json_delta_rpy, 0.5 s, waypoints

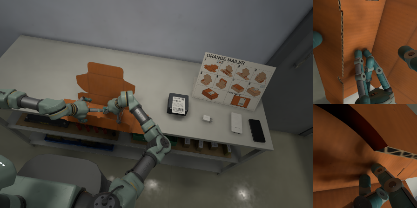R 557 -43 819, 10 54 -83, 8 83 55, 27, tips 0 34 130, 13 13 155, -11 6 154. L 512 16 889, 53 -32 -78, 77 58 28, 117, tips 0 61 147, 74 -27 144, -53 -30 147. Base. Camera 46 -313 1754, 55 0 -84, 13 -99 9

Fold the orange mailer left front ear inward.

{"right": {"position": {"x": -7.2, "y": -0.3, "z": -17.4}, "rotation": {"roll": -1.2, "pitch": 2.3, "yaw": 0.1}, "grip": 0.21, "index": {"index_x": 0.0, "index_y": 0.2, "index_z": 0.0}, "middle": {"middle_x": 7.9, "middle_y": -21.9, "middle_z": -8.9}}, "left": {"position": {"x": -53.7, "y": -4.0, "z": 44.7}, "rotation": {"roll": 1.0, "pitch": 7.2, "yaw": -3.0}, "grip": 0.95, "thumb": {"thumb_x": 0.0, "thumb_y": 15.5, "thumb_z": 0.1}, "index": {"index_x": -6.1, "index_y": -9.1, "index_z": 2.8}, "middle": {"middle_x": -13.3, "middle_y": -7.9, "middle_z": 0.2}}, "base": {"forward": -0.1, "left": -0.1, "turn_left": 0.0}}
